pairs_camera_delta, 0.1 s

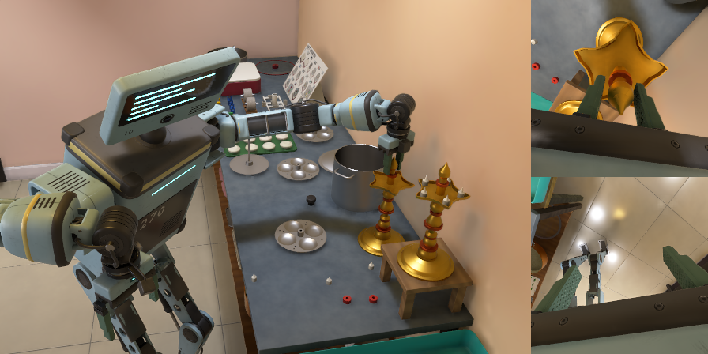R -266 272 1036, 0 84 54, -55 45 -70, 110. L 403 -29 1650, 0 84 54, 83 -31 47, 38. Base. Camera 1169, 0 -84 -54

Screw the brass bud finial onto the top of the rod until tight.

L: position x=+0 y=+0 z=+0 rotation rx=+0.0 ry=-6.8 rz=-4.4 grip=-16 | base forward=+0 left=+0 turn_left=+0.0
